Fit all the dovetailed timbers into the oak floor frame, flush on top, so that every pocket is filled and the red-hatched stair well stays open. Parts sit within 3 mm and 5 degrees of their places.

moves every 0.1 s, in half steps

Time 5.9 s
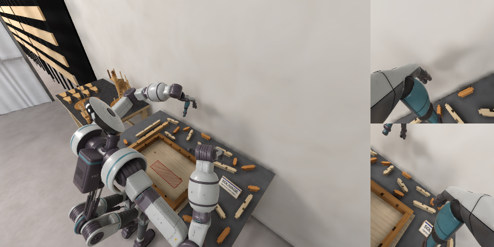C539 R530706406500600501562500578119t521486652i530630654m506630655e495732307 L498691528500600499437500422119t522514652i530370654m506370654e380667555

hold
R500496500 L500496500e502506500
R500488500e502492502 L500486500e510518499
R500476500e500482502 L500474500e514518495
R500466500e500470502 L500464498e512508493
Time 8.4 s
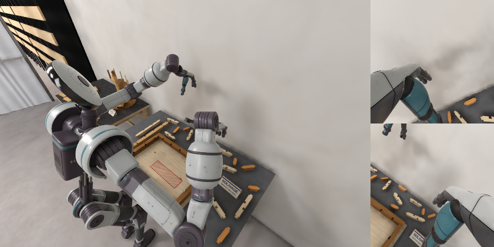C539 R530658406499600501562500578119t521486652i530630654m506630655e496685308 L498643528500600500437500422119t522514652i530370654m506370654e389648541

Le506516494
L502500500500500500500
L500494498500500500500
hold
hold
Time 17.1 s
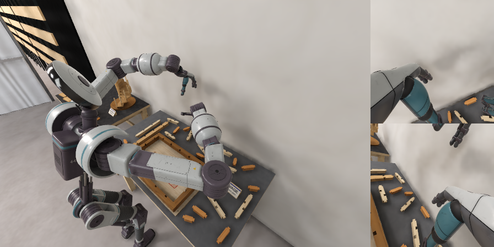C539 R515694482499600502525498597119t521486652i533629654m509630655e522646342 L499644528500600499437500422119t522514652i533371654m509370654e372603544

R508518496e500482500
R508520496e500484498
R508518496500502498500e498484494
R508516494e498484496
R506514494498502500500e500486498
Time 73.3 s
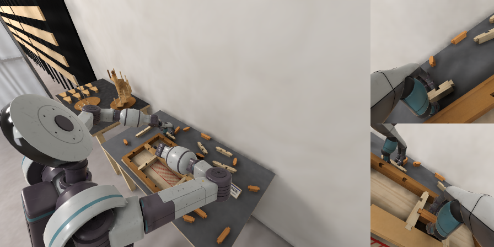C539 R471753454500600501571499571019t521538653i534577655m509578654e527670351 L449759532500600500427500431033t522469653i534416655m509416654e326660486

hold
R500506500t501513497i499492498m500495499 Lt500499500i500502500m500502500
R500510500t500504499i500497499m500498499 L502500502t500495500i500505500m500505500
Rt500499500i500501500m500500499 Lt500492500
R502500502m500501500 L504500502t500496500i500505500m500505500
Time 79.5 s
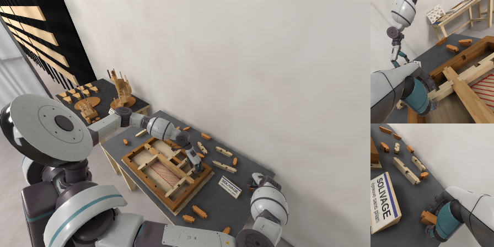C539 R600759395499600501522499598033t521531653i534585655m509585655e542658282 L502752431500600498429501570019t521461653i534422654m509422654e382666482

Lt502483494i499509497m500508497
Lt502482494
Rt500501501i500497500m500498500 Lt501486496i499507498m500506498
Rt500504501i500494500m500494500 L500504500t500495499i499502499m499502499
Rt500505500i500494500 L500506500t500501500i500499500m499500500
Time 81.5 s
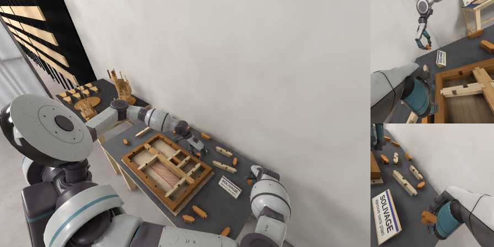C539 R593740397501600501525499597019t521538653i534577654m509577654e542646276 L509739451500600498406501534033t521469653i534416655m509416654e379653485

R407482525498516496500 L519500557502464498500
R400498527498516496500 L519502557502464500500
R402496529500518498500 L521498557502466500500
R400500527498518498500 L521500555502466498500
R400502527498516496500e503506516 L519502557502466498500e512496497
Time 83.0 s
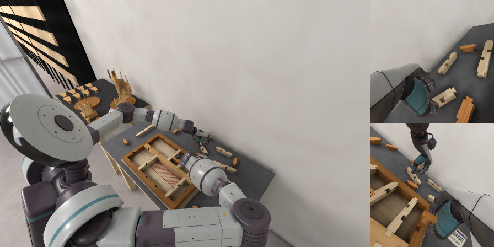C539 R514739418509599493567499574019t521538653i534577654m509577654e544649305 L522750488500600499410500457033t521469653i534416655m509416654e389657481

R443526515498510498500
R474528507498504500500
R492516504
R500506500
Rt501516495i499492498
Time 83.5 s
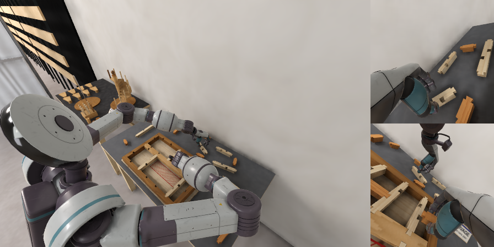C539 R506743420510599491570500571019t521538653i534577654m509577654e542654314 L522750488501600499410500457033t521469653i534416655m509416654e389658481

hold
hold
hold
hold
R500506500 L500510500
R500512502 L498520500
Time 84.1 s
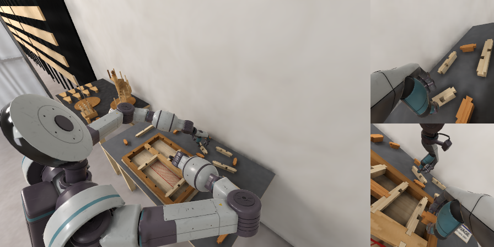C539 R506744420509599491570500571019t521538653i534577654m509577654e542654314 L522751488501600500410500457033t521469653i534416655m509416654e389658481

R498516502 L498528500
R498512502 L500528502
R496508504 L500524500
R496504504502500500500 L500520498
R500504500511500511500 L500514500
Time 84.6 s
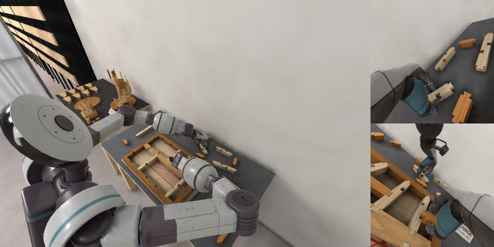C539 R505747421509599491570499571019t521538653i534577654m509577654e542656315 L522757488500600499410500457033t521469653i534416655m509416654e390662480

R506510494519500521500e505510438 L500508500
R506514492515500517500 L500502500
R504514494
R500516500
R500516502
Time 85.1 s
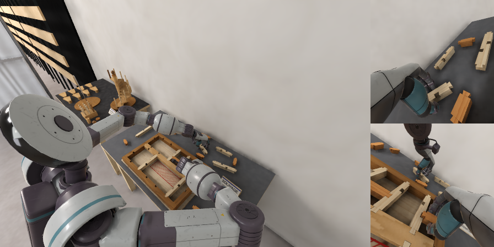C539 R506750421499600501570500571019t520538653i534577654m509577654e543659306 L522759488501600499410500457033t521469653i534416655m509416654e390663480

R500516500
R500514498
R500510498
R500504500
hold
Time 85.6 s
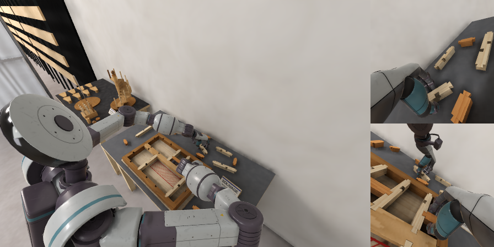C539 R506753421499600501570500571019t520538652i534577655m509577654e542661306 L522759488501600499410500457033t521469653i534416655m509416654e390663480

hold
R500504500t502511497i499494498m499494498 Lt501497500i500503500m500501501
R500508500t501504499i500498499m500498499 Lt501494500i500506500m500504501
R500504500t500499500i500501500m500501500 Lt500494500i500506500m500505500
R500500500 Lt500495500i500506500m500506500
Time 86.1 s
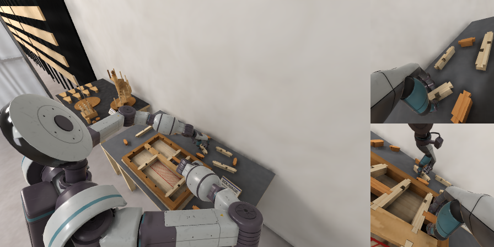C539 R506754421499600501570500571021t520536653i534577654m509578654e542661306 L522759488501600499410500457024t522464654i534420655m509419655e390663480

R500498500i500501500m500501500 Lt500495500i500502500m500506500
R500496500t500499500i500501500m500501500 Lt501492498i499505499m500503499
Rt500497500i500503500m500503500 Lt502484495i499508497m500506497
R500496500t500494500i500506500m500506500
R502486500t501496500m500505500e502486502 L500498500t501487496m500505497
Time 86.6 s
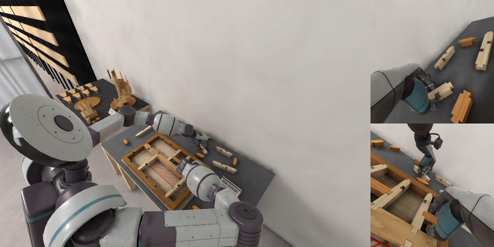C539 R506753421499600501570500571029t520533653i534581655m509582654e542661306 L522759488501600499410500457019t522461653i534422655m509422655e390663480

R504470502e504476500 L500494500t501488497i499507498
R511446511e504468500 L500482500
R523434523500498500500e504464502 L500466500t501487496
R546448546t500500501e503466514 L500438500e491462510
R567474564498496500500e501476528 L494422498500502500500e485450513
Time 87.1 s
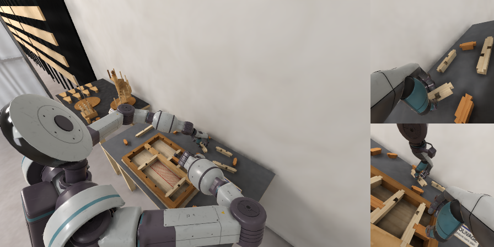C539 R512741426500600501570499572034t521531653i534585655m509585654e543653307 L522751488501600500410501457019t521461653i534422655m509421654e389659481

R576490574e498486536 L472422499500512502500t502486496m499506498
R576498576500496500500e496492540 L446442497500526502500i498508498
R576500576e494498544 L428466496500532502500t502485496
R576498576502496498500e494496544 L420482496500534500500
R576500574e491500550 L420496494500536500500
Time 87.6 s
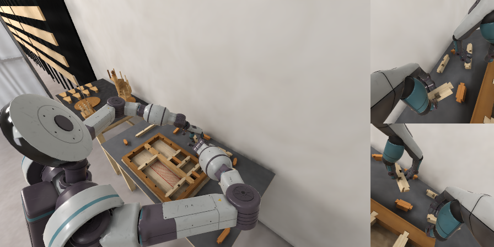C539 R530739444499600500568501574033t521531654i534585655m509585654e542650319 L510737487500600501403501475019t521461653i533422655m509421654e372648487

R578502574502496498500e489502552 L422500496502536502500
R578500576e485504555 L422502496500536502500
R578502576502498498500e481506561 L420502494500536502500
R576504574502496498500e479510565 L420502496500536502500
R574514572e474518567 L420502494500536500500
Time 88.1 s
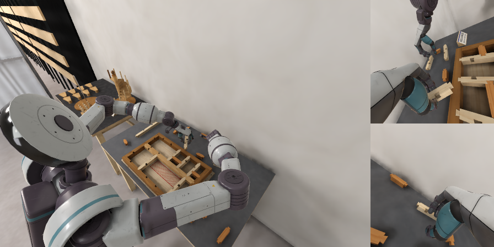C539 R552739465499600500565500576033t521531654i534585655m509585654e537651336 L489737486501600504400501508019t521461653i533422655m509421654e352647490

R565534563502498498500e472530567 L420502494500538500500t502487496
R551550551502498498500e471538559 L420502496500536502500
R531550528 L420502496500536502500
R512538509 L422500494500536500500
R500520500 L420502492500536500500
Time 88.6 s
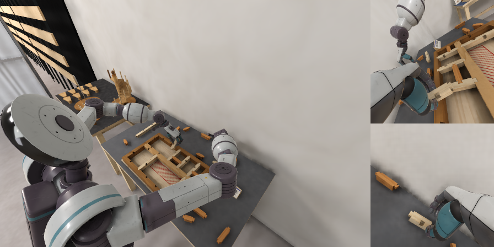C539 R565749478499600500563500577033t521531654i534585655m509585655e531659349 L465737485504600506410501544019t521461653i533422655m509421654e333650489

L420504494500536500500
L422510496500536500500
R500504500 L430518498500532502500
L450526499500522502500
L474528499498512502500e492506498
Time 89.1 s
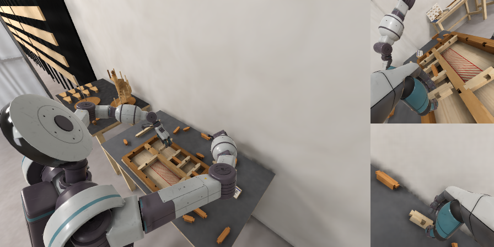C539 R565750477500600501563499577033t521531654i534585655m509585655e531660348 L446740484507600506427501568019t521461653i533422655m509421654e320654486

L490518499
hold
hold
L498500500
hold
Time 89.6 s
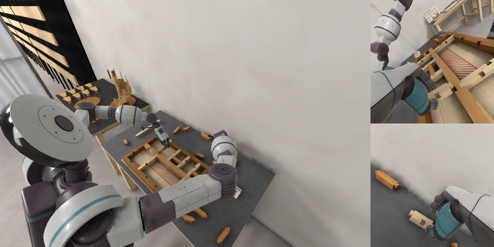C539 R565750477500600501563499577033t521531654i534585655m509585655e531660348 L445742483506600505428501570019t521461653i533422655m509421654e320654486

hold
hold
R502508500 L498504502498498500500
R502518500 L496508502496496500500
R500526500 L496514502496496500500
R500526502 L498516500
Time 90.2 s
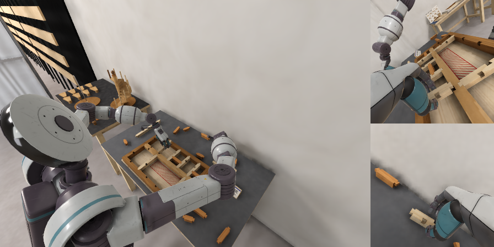C539 R565754477500600501563499577033t521531654i534585655m509585655e530662349 L444744484506600503427502568019t521461653i533422655m509421654e320655486

R500524502 L498510496
R500520500 L496504494
R498514500 L498504498494500506500
R498508500 L502510502487500511500
R500504500 L504516504
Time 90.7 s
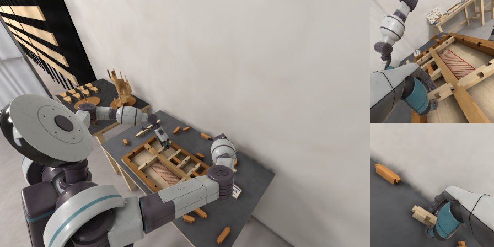C539 R565758477500600501564499577033t521531654i534585655m509585655e529665350 L444746483502600499426503568019t521461653i533422655m508421654e322657486

L502516502
L500514500
L498514500
L498516500
L500516500500500502500
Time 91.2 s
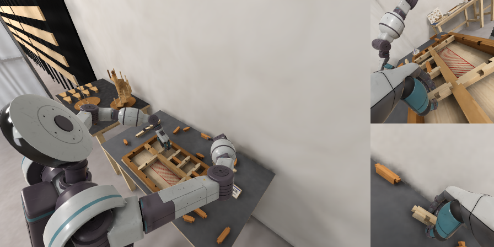C539 R565758477500600501563499577033t521531654i534585655m509585655e529665350 L445750483501600497426503568019t521461653i533422655m509421654e324659486

L498512500t503486496i499509497m500507497
L498506500
L498500500e500496500
Lt502485496e500496500
hold
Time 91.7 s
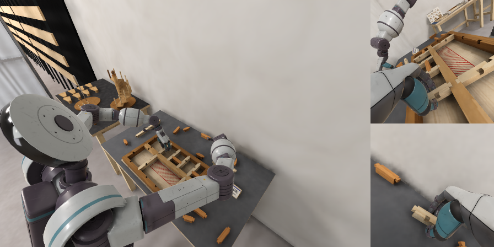C539 R565758477500600501563499577033t521531654i534585655m509585655e529665350 L445752483500600497426502568019t521461653i533422655m509421654e325659486

Rt500503500i500498500m500498500 Lt502488497i499507498m500505498
Rt500506500i500495500m500495500 L498504500t501496499i500502499m500502499
Rt500506500m500495500 L498508500t500501500i500499500m500499500
Rt500506500i500495500m500495500
Rt500505500i500495500m500495500 L500500498t500501500
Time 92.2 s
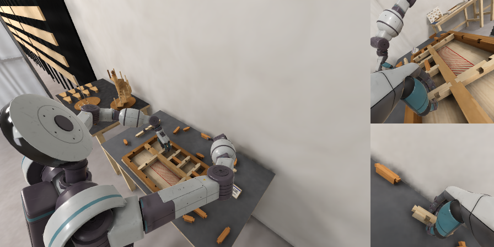C539 R565759477500600501563499577023t521537654i534580655m509580655e529665350 L444753483500600497426502568022t521462653i534421655m509420654e325660486

Rt501504498i499498499m500498499 Lt500501500i500499500m500499500
Rt501512496i499496498m499496497 L500494500t500503500i500497500m500497500
Rt502518494i499493497m499493496 L500482500t501506500i500494500m500495500
Ri499492498 L498468502t501505500i500496500m500497500
R500498500t502519494i498490497m500491497 L486448505500494500500e474470499
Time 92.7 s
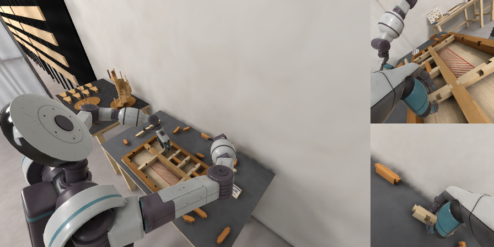C539 R565759477500600501563499577019t521539653i534579654m509579654e529665350 L444749483500600497426502568032t521468653i534415655m509415654e324658486

R500494500t502520494 L467436510500486500500e450462493
R498480500m499490497 L443450519500476500500e423468484
R498466500e508476494 L423476526500470500500e407478473
R498438500e513460489 L412492529500466500500e402482467
R494414502500498500500e515450485 L412498529500466500500e404482463
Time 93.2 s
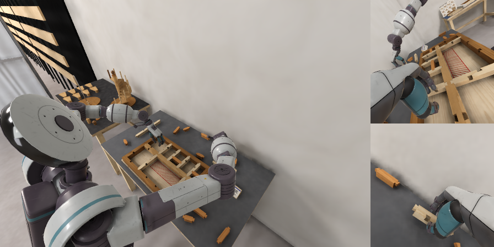C539 R565751478500600501563499577018t521540653i533579654m508578654e531660349 L428738489501600498413501549033t521469653i534415655m509415654e303650481

R464420504500488500500t502518494m500492496e515454485 L412502527500466500500e410486459
R429440512498478500500e511464489 L414500528500464500500e412486455
R407464517498472500500e504478498 L414500530500464500500e418486454
R397486519498468500500e500490504 L414500532500466500500
R393494520498466500500e495494510 L414500532500466500500
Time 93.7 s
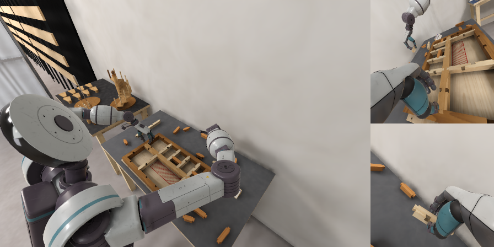C539 R546736481502600501547499589019t521540653i533579654m509578654e533651346 L405738497501600498402502518033t521469653i534415655m509415654e280646469

R391504518498466500500e493498516 L414502530500466500500
R393500520500468500500e491498520 L414498530502466500500
R391500518500468500500e489500523 L414500528502466500500
R391500518498466500500e487500525 L414500530500464500500
R393500518498466500500e484500529 L414500530500464502500
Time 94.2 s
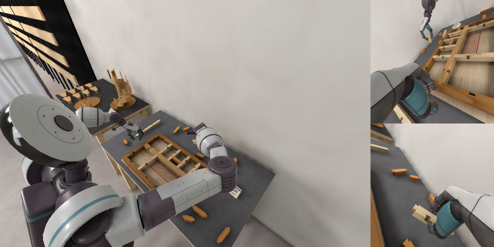C539 R517737486503600500517499599019t521540653i533579654m509578654e531651352 L381739505502600499401502485033t521469653i534415655m509415654e263642454

R391502520500466500500t501518494m500492497e482502533 L416500530502466502500
R393500518500468500500e480500535 L416500530502466500500
R391500518500468500500e478502537 L414506530500466500500
R393498518500468500500e476504539 L414512528500466502500
R393500518500466500500e474506541 L425532524500470502500
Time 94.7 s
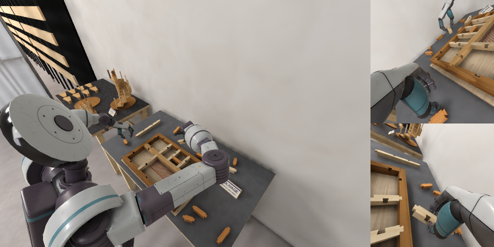C539 R487737491504600501486499599019t521540653i533579654m509579654e525651362 L358740514501600499411501454033t521469653i534415655m509415654e251639441

R393500518500466500500e470506544 L441548521502476502500
R395502521500468498500e466506546 L465550514502486502500
R393500520500468498500e461508548 L488538505
R393500518500466500500e459512548 L500520500
R393500518500468500500e457514548
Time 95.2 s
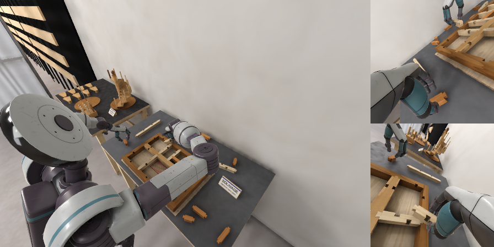C539 R458737497506600503456500590019t521540653i533579654m509579654e515653374 L350750517501600500418500443033t521469653i534415655m509415654e251639441

R393500518500468500500e453518548
R393502516500468500500e449520547
R401510517502470500500e447524547
R411522515502472500500
R441526511502482500500
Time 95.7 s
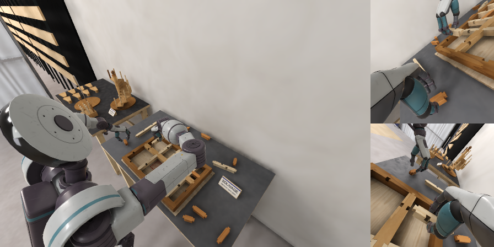C539 R430740502505600505432500573019t521540653i533579654m509579654e502659387 L350750516500600500417500444033t521469653i534415655m509415654e251639441

R472524507500492500500
R494516502
R498506498
R502500498502500500500 L500500500
hold
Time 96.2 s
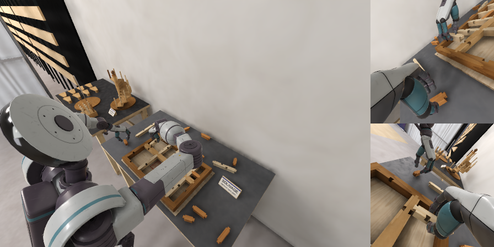C539 R427743502505600505429500570019t521540653i533579654m509579654e499662388 L350750517500600500417500444033t521469653i534415655m509415654e251639441

hold
hold
hold
R500504498500498502500t500518495i500491498 L500510502
R502508498502496504500 L498520502
R502514498502496504500 L500528502
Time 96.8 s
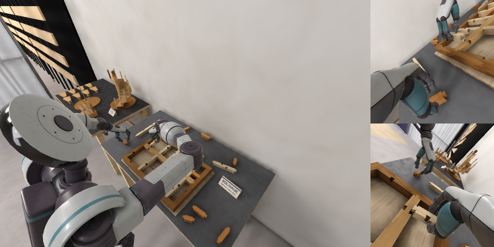C539 R427744502504600506428499569019t520539653i534578654m509579654e499664388 L349752517500600500417500444033t521469653i534415655m509415654e252639442

R500514500 L502528500
R498510498t501516495i499493498 L500524500
R494504496m499492497 L498520500
R498504498494500506500t501515496 L498514500
R502508502489500511500i499494498 L500508500
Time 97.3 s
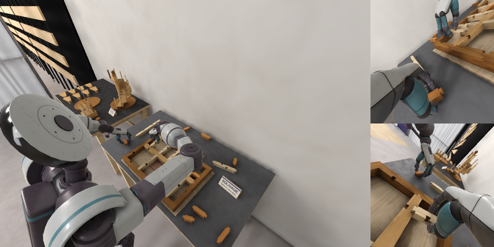C539 R426746502501600505428498569019t520539653i534578654m509579654e499667387 L350758517500600500417500444033t521469653i534415655m509415654e254640445

R502514502492500508500t502514496m499493498
R502514502e494506504
R500514502e496502504
R500514500e496506502
R500514500e496508500
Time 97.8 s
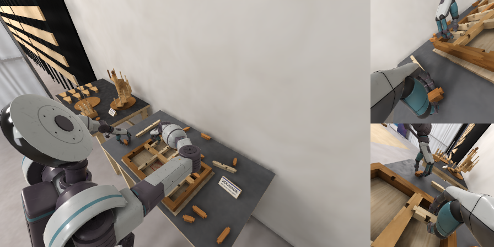C539 R427750502498600501428498569019t520539653i534578654m508579654e497670388 L350758517500600500417500444033t521469653i534415655m509415654e254640445

R500520500e496512500 L500502500
Re498510500
R502514500t502515495i499493498m500493497
R502508500
hold
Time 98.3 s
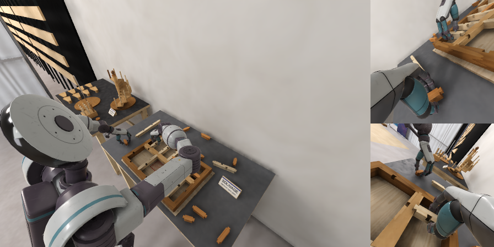C539 R426751502498600501428498569019t520539652i534578654m509578654e497671388 L349759517500600500417500444033t521469653i534415655m509415654e254640445

Rt503518495i498492498m500492497
R500500500t503519495m500491497
R500494500
R500486500i499491497
R500478500t503518495
R500478500t503516495i499491497m499491497
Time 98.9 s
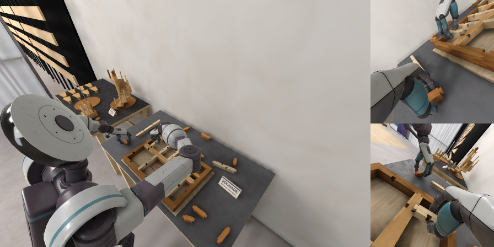C539 R426749502498600501428498569019t520539653i534578654m509579654e497670388 L350759517500600500417500444033t521469653i534415655m509415654e254640445

R500482500i498492498m499492497
R500488500t502516495i498493498
R500492500t502515496
Rm500493497
R500498500
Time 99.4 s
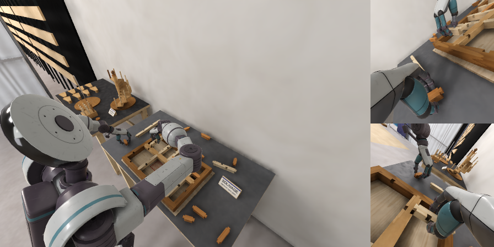C539 R426746502498600501428498569019t521539653i533579654m509578654e498668388 L350759517500600500417500444033t521469653i534415655m509415654e254640445

hold
hold
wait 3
R500496500504500494500
R500492500511500491500e508472500
R500496500e506478498
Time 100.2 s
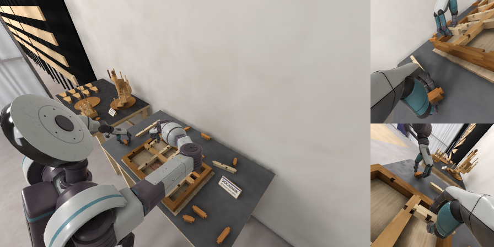C539 R427745502502600505428498569019t521539653i533578654m509578654e499665388 L350759517500600500417500444033t521469653i534415655m509415654e254640445

R500508498502500498500
R500516498
R500514500
R496510498
R494504494
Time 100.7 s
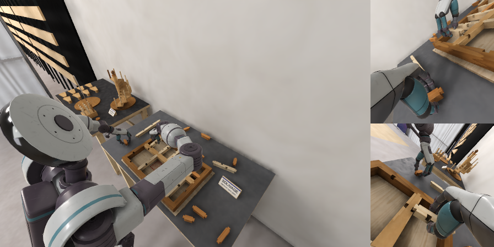C539 R426748502502600506428498569019t521539653i533578654m509578654e499666387 L350759517500600500417500444033t521469653i534415655m509415654e254640445

R498506496494500506500
R502510500489500511500
R502514502492500508500
R500514502
R500514502
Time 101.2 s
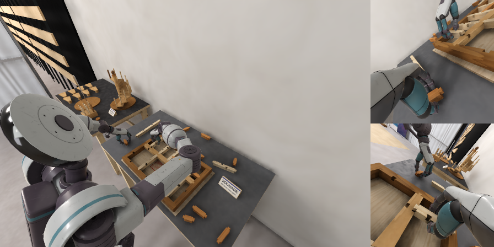C539 R426750502497600500428498569019t520539653i533578654m509578654e497670388 L350759517500600500417500444033t521469653i534415655m509415654e254640445

R500514500500500500500
R500514500
R500514500
R500510500
hold
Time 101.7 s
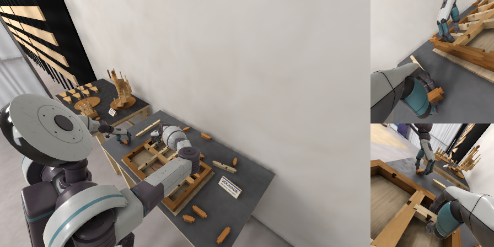C539 R426754502497600500428498569019t521539653i533578654m509578654e496673388 L350759517500600500417500444033t521469653i534415655m509415654e254640445

hold
R500506500t502511497i500494498m499495498 Lt500499501i500503500m500501501
R500510500t501504499i500498499m500498499 Lt500496501i500506500m500504501
R498508502t500499500i500501500m500501500 Lt500495500i500506500m500505500
R498502502 Lt500494500i500506500m500506500
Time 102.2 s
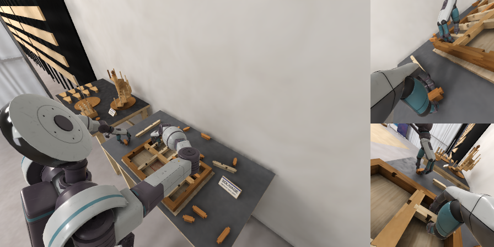C539 R426755502497600500428498569021t521537653i534579654m509579654e495674388 L350759517500600500417500444026t521466654i534420655m509419655e254640445

R498500502i500501500m500501500 Lt500495500i500505500m500506500
R500494502t500500499i500501500m500501500 Lt500500499i500502500m500501500
R500482502t500498500i500503500m500503500e506484502 Lt501492498i499504499m500503498
R500466500t500495500i500505500m500505500e512474503 Lt501485495i499507497m499506496
R508444494500502500500t501494500e522460495 L500498500t501483496i499508497m499507497
